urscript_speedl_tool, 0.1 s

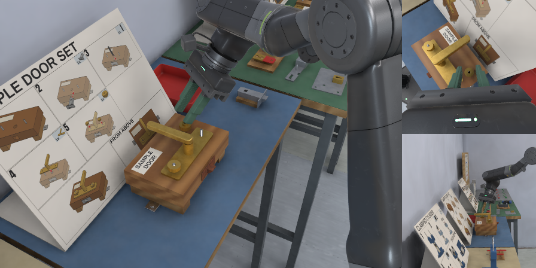R -33 573 692, -51 83 -22, -49 -7 87, 31. Base. Camera 688, 0 68 74, 100 0 0

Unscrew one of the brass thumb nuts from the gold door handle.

speedl(in_tool([-0.025, -0.001, 0.000, -0.06, 0.88, 0.36]), a=5)
rq_move(183)
set_base([0.000, 0.000, 0.00])
